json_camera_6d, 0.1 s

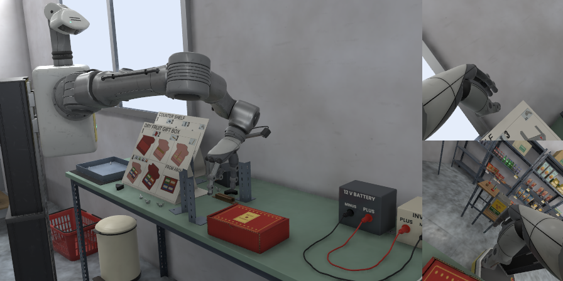R 33 136 1284, -3 99 14, -71 8 -70, 57, tips 10 1 134, 16 100 136, 7 47 81, -11 43 71. L -165 -218 2044, 64 67 37, -69 71 -11, 24, tips 15 -31 135, 25 -71 135, 7 -71 135, -11 -43 71. Base. Camera 613, -5 -98 -22
{"right": {"position": [0.033, 0.136, 1.284], "rotation": [0.700, 0.117, -0.705, -0.714, 0.077, -0.696], "gripper": 0.057, "thumb": [0.010, 0.001, 0.134], "index": [0.016, 0.100, 0.136], "middle": [0.007, 0.047, 0.081], "ring": [-0.011, 0.043, 0.071]}, "left": {"position": [-0.165, -0.218, 2.044], "rotation": [0.333, 0.184, -0.925, -0.692, 0.714, -0.106], "gripper": 0.024, "thumb": [0.015, -0.031, 0.135], "index": [0.025, -0.071, 0.135], "middle": [0.007, -0.071, 0.135], "ring": [-0.011, -0.043, 0.071]}, "base": [0.000, 0.000, 0.000]}

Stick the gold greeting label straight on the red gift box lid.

{"right": {"position": [0.024, 0.123, 1.273], "rotation": [0.699, 0.121, -0.705, -0.715, 0.066, -0.696], "gripper": 0.057, "thumb": [0.010, 0.000, 0.134], "index": [0.016, 0.100, 0.136], "middle": [0.007, 0.047, 0.081], "ring": [-0.011, 0.043, 0.071]}, "left": {"position": [-0.165, -0.218, 2.045], "rotation": [0.333, 0.184, -0.925, -0.691, 0.714, -0.107], "gripper": 0.024, "thumb": [0.015, -0.031, 0.135], "index": [0.025, -0.071, 0.135], "middle": [0.007, -0.071, 0.135], "ring": [-0.011, -0.044, 0.070]}, "base": [0.000, 0.000, 0.000]}
